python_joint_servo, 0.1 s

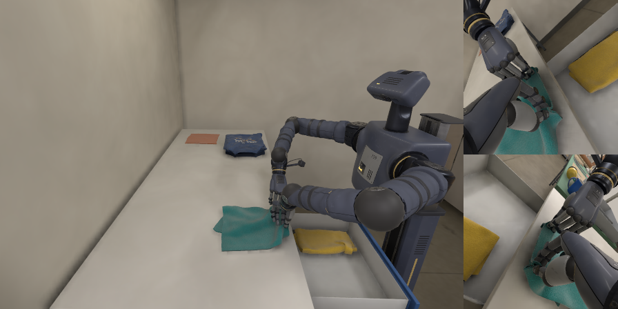R joints 86 47 -100 116 94 -44 -24, 429 -68 853, 5 0 -100, 4 100 0, 2, tips 15 40 124, 21 58 125, 5 56 126, -13 50 121, -28 52 109. L joints 101 41 -119 113 -71 33 144, 434 62 853, 5 0 -100, 4 100 0, 0, tips 17 -42 123, 22 -55 125, 9 -53 126, -13 -49 121, -28 -50 109. Torso joints 628. Base. Camera 644 899 1487, 0 -93 -38, -100 0 0
right.servo_j([1.499, 0.820, -1.747, 2.028, 1.632, -0.765, -0.425])
right.gripper.move(0.002)
right.move_thumb(0.015, 0.040, 0.124)
right.move_index(0.021, 0.058, 0.125)
right.move_middle(0.005, 0.056, 0.126)
right.move_ring(-0.013, 0.050, 0.121)
right.move_little(-0.028, 0.052, 0.109)
left.servo_j([1.769, 0.713, -2.076, 1.977, -1.232, 0.574, 2.511])
left.gripper.move(0.000)
left.move_thumb(0.017, -0.042, 0.123)
left.move_index(0.022, -0.055, 0.125)
left.move_middle(0.009, -0.053, 0.126)
left.move_ring(-0.013, -0.049, 0.121)
left.move_little(-0.028, -0.050, 0.109)
torso.move(0.628)
base.move(0.000, 0.000, 0.000)

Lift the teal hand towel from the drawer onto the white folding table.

right.servo_j([1.477, 0.853, -1.753, 2.026, 1.637, -0.759, -0.471])
right.gripper.move(0.000)
right.move_thumb(0.021, 0.080, 0.099)
right.move_index(0.020, 0.034, 0.114)
right.move_middle(0.005, 0.042, 0.119)
right.move_ring(-0.013, 0.050, 0.122)
left.servo_j([1.753, 0.667, -2.089, 1.961, -1.263, 0.540, 2.550])
left.move_thumb(0.021, -0.081, 0.098)
left.move_index(0.020, -0.033, 0.113)
left.move_middle(0.005, -0.038, 0.118)
left.move_ring(-0.013, -0.048, 0.122)
left.move_little(-0.028, -0.049, 0.110)
